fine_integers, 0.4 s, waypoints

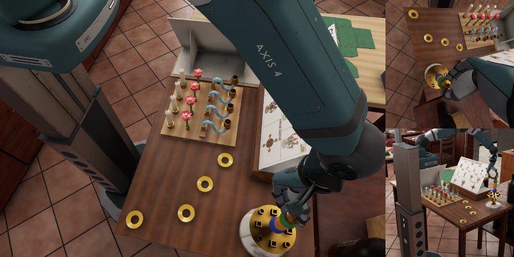R 638 -251 295, 34 -49 -80, -46 66 -60, 25, tips 14 28 124, 22 68 125, 4 67 125. Base. Camera 476 -380 799, -15 50 -86, 98 21 -5
63825,-25131,29547,-8387,26919,-8942,2510,1399,2762,12394,2179,6822,12501,401,6722,12493,0,0,0

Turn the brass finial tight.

64211,-25079,29540,3890,30381,-10122,1031,1628,3306,12300,2084,6330,12402,401,6478,12409,-1,0,-2
